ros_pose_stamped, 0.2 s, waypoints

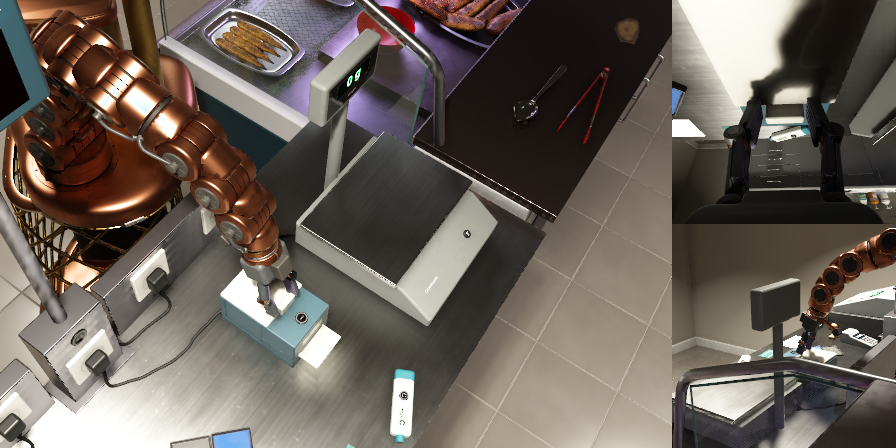R 506 392 127, 24 24 -94, -70 71 0, 46. Camera 1081 294 1259, -53 17 -83, 18 98 8
pose: {position: {x: 0.5058, y: 0.3923, z: 0.1269}, orientation: {x: -0.375, y: 0.911, z: 0.067, w: 0.161}}
gripper: {position: 0.0461}

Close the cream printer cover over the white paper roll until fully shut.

pose: {position: {x: 0.5050, y: 0.3912, z: 0.1313}, orientation: {x: -0.375, y: 0.910, z: 0.068, w: 0.160}}
gripper: {position: 0.0622}
